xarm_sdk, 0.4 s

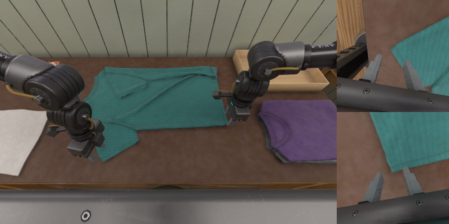R 447 -252 54, 0 0 -100, 100 1 0, 41. L 298 247 78, -14 2 -99, 97 -20 -14, 45. Base. Head 0 57. Camera 120 0 614, 54 0 -84, 0 -100 0
right.set_servo_cartesian([447.5, -252.5, 53.6, 179.9, 0.0, 90.4])
right.set_gripper_position(319)
left.set_servo_cartesian([298.4, 246.9, 77.7, -171.8, 0.6, 78.4])
left.set_gripper_position(346)
base.move(0.0, 0.0, 0.0)
head.move(-0.1, 57.3)

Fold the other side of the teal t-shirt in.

right.set_servo_cartesian([447.5, -253.5, 36.2, 179.9, 0.0, 90.3])
left.set_servo_cartesian([296.5, 247.1, 50.6, -175.0, 0.4, 78.3])
base.move(0.1, 0.0, 0.0)
